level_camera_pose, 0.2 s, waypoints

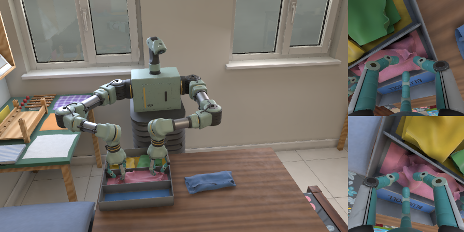R -280 910 1124, 5 100 0, 99 -5 10, 35, tips 0 -25 146, 22 13 146, -22 13 146. L -100 900 1145, -8 100 -1, 99 8 9, 36, tips 0 26 147, 23 -13 147, -23 -13 147. Base. Camera 973, -1 47 88, 100 2 0
R430727531505600500599495510035t500500500i500500500m500500500 L475725536492600499599508509036t500500500i500500500m500500500 B500500500

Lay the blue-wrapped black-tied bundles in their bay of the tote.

R432720531505600500599495510034i500501500m499500500 L477718536492600499599508509037m499500500
